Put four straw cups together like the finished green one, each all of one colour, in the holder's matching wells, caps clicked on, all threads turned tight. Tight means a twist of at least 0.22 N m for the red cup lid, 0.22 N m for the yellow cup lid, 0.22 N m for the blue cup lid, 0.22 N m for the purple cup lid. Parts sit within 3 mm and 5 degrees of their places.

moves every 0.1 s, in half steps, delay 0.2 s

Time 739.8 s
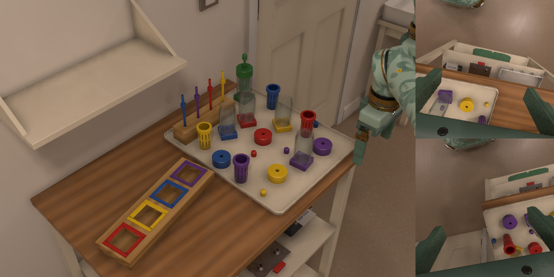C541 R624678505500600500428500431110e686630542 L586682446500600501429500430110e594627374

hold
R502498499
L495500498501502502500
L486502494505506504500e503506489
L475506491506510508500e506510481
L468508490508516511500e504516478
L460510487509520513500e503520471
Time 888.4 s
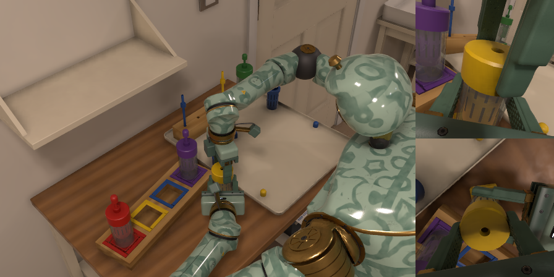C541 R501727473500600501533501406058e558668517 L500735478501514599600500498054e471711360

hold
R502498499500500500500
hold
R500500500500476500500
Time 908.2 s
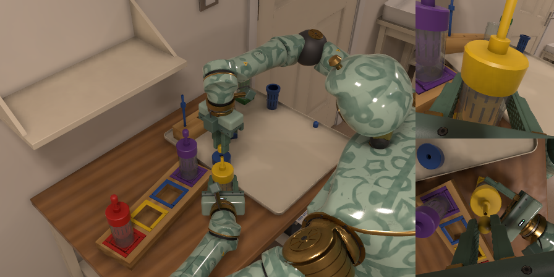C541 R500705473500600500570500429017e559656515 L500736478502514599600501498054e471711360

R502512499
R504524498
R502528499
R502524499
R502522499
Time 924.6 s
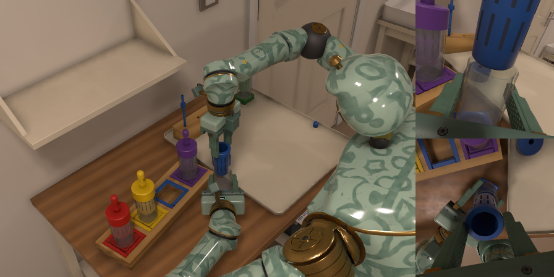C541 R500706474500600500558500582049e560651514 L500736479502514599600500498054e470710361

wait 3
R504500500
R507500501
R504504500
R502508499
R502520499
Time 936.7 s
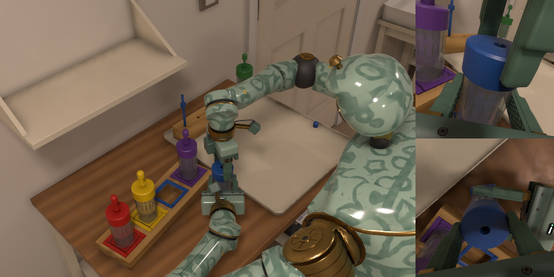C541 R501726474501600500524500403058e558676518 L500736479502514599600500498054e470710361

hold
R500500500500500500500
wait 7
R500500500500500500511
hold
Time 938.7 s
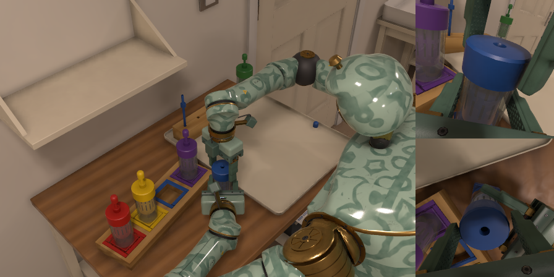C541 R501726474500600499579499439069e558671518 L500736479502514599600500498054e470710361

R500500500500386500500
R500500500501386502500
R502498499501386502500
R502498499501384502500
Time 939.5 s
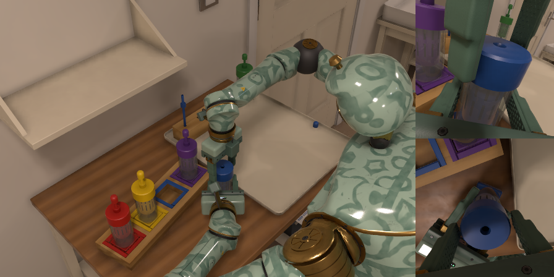C541 R501726474501600500549499587069e558662516 L500736479502514599600500498054e470710361

R500498500501386502500
R500500500500386500500
R500500500500384500500
R500498500500386500500
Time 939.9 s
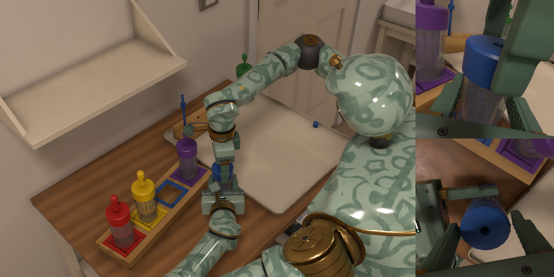C541 R501726474500600501466499594069e558659516 L500736479502514599600500498054e470710361

R502498499500386500500
R502500499500386500500
R500500500500386500500
R500498500500386500500
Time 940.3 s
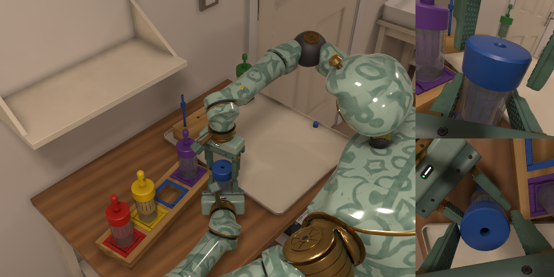C541 R501726474500600500407500536069e559656515 L500736479502514599600500498054e470710361

R500498500500384500500
R502500499500384500500
R500500500501384502500
R500498500501386502500
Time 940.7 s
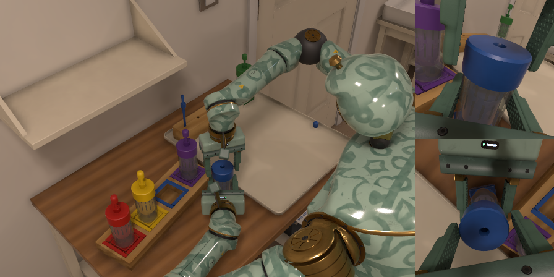C541 R501726474500600500412500453069e559654514 L500736479502514599600500498054e470710361

R502498499502386499500
R502500499502394499500
R500500500500422500500
R500498500500454500486
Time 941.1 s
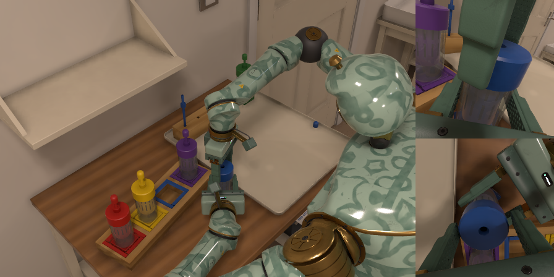C541 R501726474500600500477500403069e559653514 L500736479502514599600500498054e470710361

R500498500500480500500
hold
hold
hold
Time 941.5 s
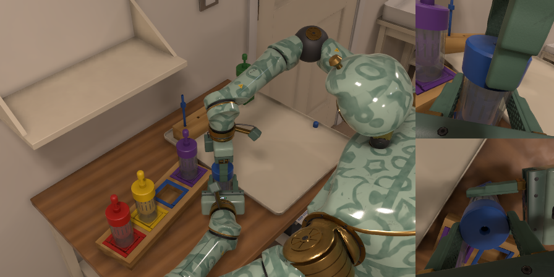C541 R501726474500600500508500400059e559652514 L500736479502514599600500498054e470710361

hold
R502500499500544500500 L498498501500490500500
R502500499500588500500 L497500499500482500500
R502500499498604501500 L497500499500478500500
R502500499498604501500 L496500500500478500500
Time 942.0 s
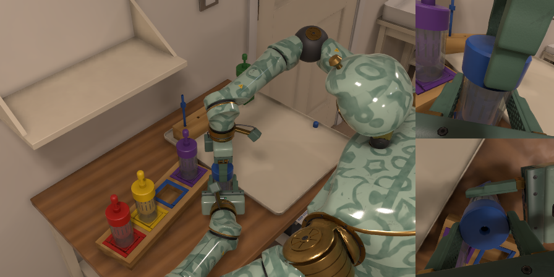C541 R501726474500600500495500400059e559652513 L500736479499514599600500501054e471711362

R500500500498604501500 L496498500500476500500
R502500499497604499500 L496498500500476500500
R502500499497606499500 L497498499500478500500
R502498499500606500500 L497498499500478500500
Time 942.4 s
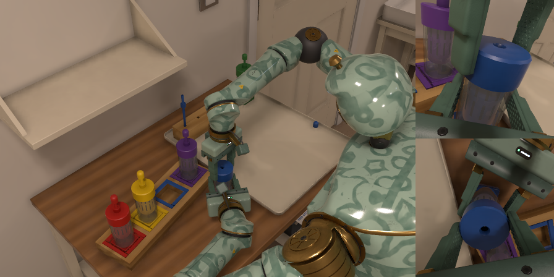C541 R501726474499600500427500432059e559654514 L499736479483514598598500517054e473715364

R502498499500604500500e501514506 L497498499500478500500
R502500499500604500500 L497498499500478500500
R502500499498604501500 L496500500500478500500
R500500500498604501500 L495498498500478500500
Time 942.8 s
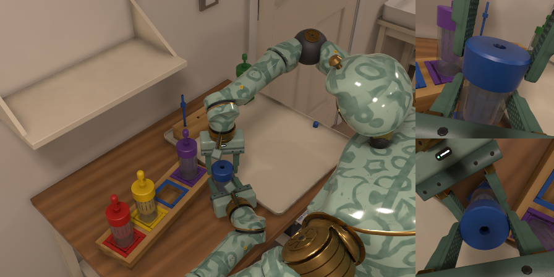C541 R501726474500600501401500513059e559657515 L498736479465514593594500535054e478723368

R501500497498606501500 L496498497500478500500
R502500499500606500500 L496498497500476500500e528530524
R502500499500604500500 L496498497501478502500
R502500499498604501500 L496500497500478500500
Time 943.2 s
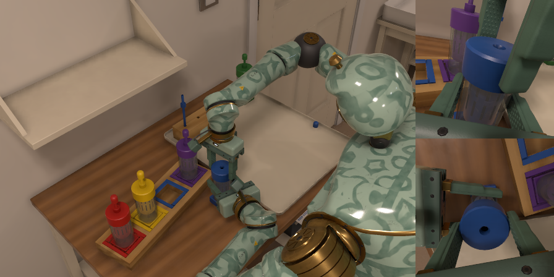C541 R501726474500600501432500573059e559658515 L497736478453514587588500548054e483729371

R502500499498604501500 L498500496500478500500
R502498499498604501500 L496498497500478500500
R502498499498606501500
R502498499498606501500 L499500498502496499500
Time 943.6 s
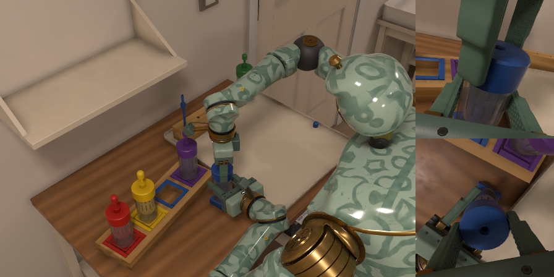C541 R501727474500600501513499599059e558661516 L496736478437514577577501563054e492736377

R502500499499604498500
R502498499499604498500
R502498499498606501500
R502498499498604501500
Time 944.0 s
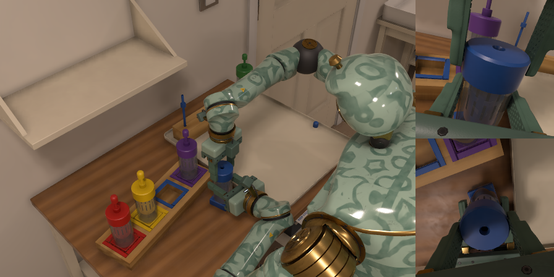C541 R501727474501600500579499561059e558665517 L496736478434514574575501566054e493737378

R500498500498604501500
R500498500500604500500 L500500500
R501498502500604500500e500528504
R503500501498606501500
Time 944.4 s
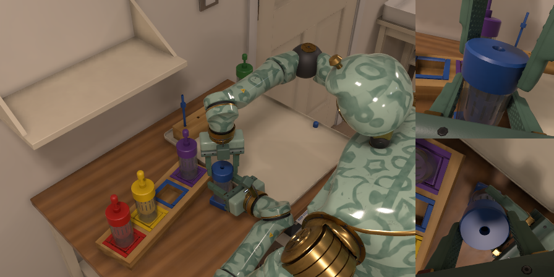C541 R501727474501600500599499488059e558668517 L496736478434514574575501566054e493737378

R502500499498606501500
R502498499500600500500
R502498499500584500500
R502498499500562500500
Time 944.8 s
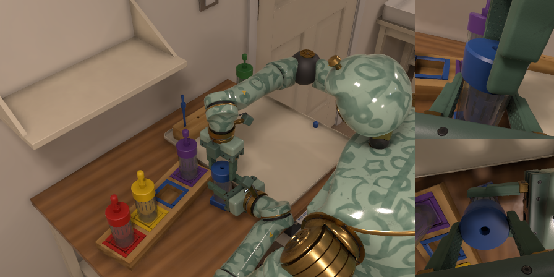C541 R501727474500600499562499421059e558674518 L496736478434513574575501566054e493737378

R503498501500536500500
R502498499 L499498498500498500500
hold
hold
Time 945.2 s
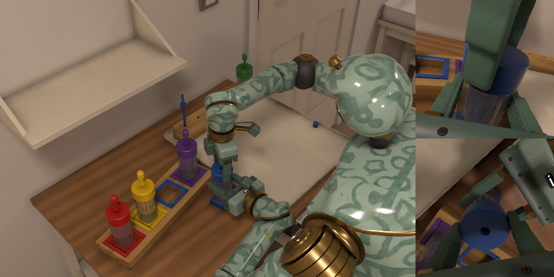C541 R501727474500600500528500404059e558676518 L496736478435514574575500566054e493737378

hold
hold
hold
L503498501
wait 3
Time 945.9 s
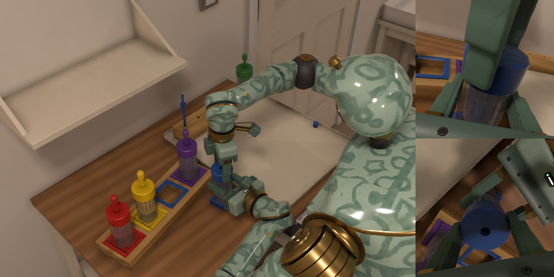C541 R501727474500600500528500404059e558676518 L496736478435514574575500566054e493737378

R500498500500502500511
hold
hold
R501500497
R501500497500476500500
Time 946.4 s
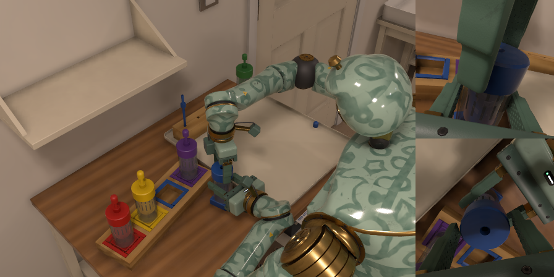C541 R501727474500600500528500404070e558676518 L496736478434514574575500566054e493737378

R502500499500434500500
R502498499500420500500
R502498499500440500500
R500498500500466500485
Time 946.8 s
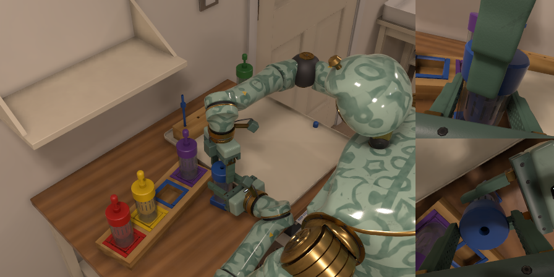C541 R501727474500600500561499421070e558674518 L496736478434514574575500566054e493737378

hold
R502500499
hold
hold
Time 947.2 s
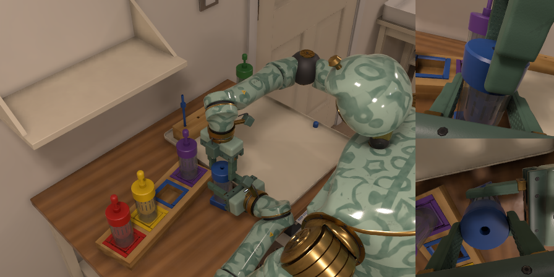C541 R501727474501600500572499431059e558673518 L496736478434514574575500567054e493738378

hold
R502500499500522500500
R502500499500542500500
R500500500500534500500
R502500499500516500500
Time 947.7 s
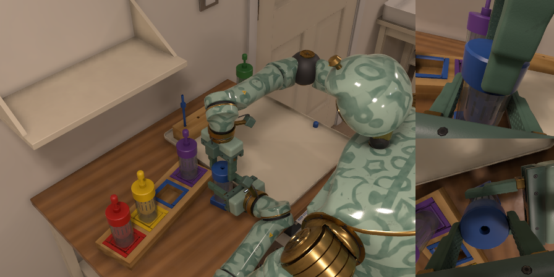C541 R501727474500600500561500421059e558674518 L496736478435514575576500565054e492737378

hold
L499496498
R500500500500504500514
hold
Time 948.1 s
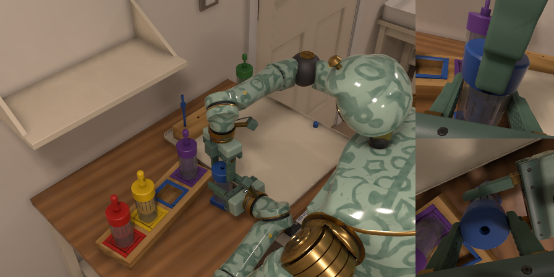C541 R501727474500600500557500418059e558674518 L497736478436514575576500565054e492737377

hold
R502498499
R502492499
R500466500
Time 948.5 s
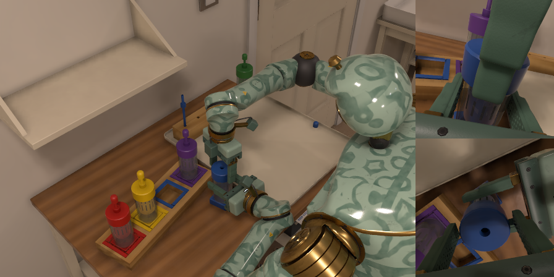C541 R501727474500600500556500417073e558674518 L496736478434514574575500566054e493737378

R497442508499502503500
R490440537500510509500
R481454571499520516500
R472474593500526522500
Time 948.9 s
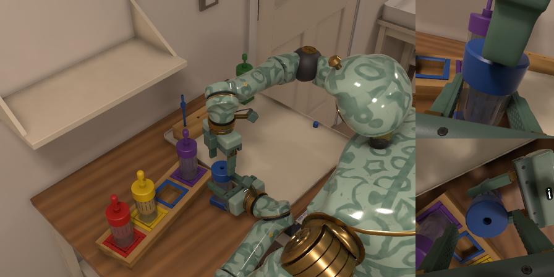C541 R500718477497600500553502415073e560669520 L496736478434514574575500566054e493737378

R471492601500528525460
R469502602498530526460
R469504602495532530475
R469504602493532531500
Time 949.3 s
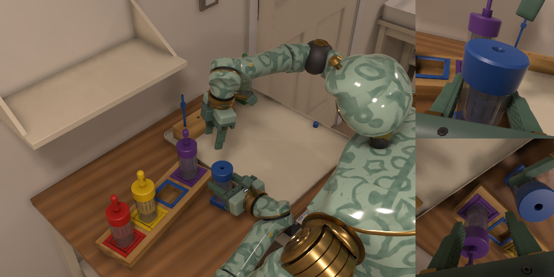C541 R493715498480598501534508406033e570671528 L496736478434514574575500566054e493737378

R469504602493532531500
R468504603491530530500
R469506602491528530500
R471506601492526527500
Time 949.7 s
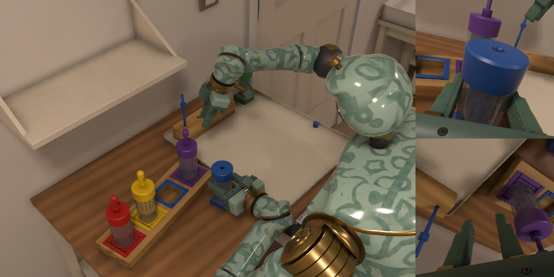C541 R487716521459591503509507401030e578679533 L496736478434514574575500566054e493737378

R473504595491522525500
R478502579492516520500
R485502558495510512500
R491500530498506505500
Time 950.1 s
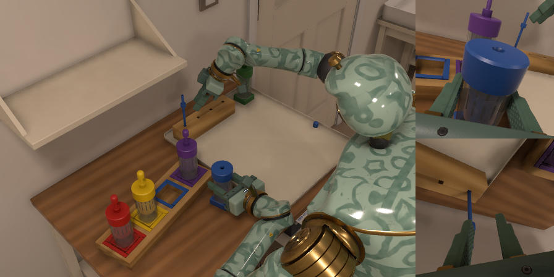C541 R481717541445583504492500400030e582686534 L496736478434514574575500566054e493737378

hold
R499498498501500502500
hold
R497500499
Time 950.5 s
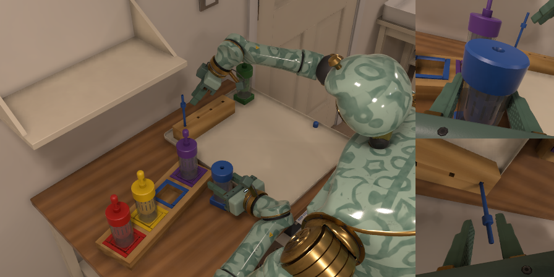C541 R480717545443582505490499401030e581686534 L496736478434514574575500566054e493737378

R479502499
R462504500
R458504502503498501500
R464504501
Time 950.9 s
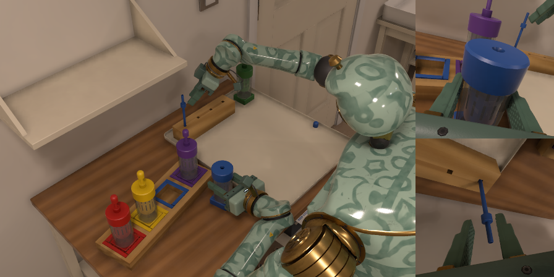C541 R476718545443582505490499401030e577686532 L496736478434514574575500566054e493737378

R478502500
R487500500
hold
hold
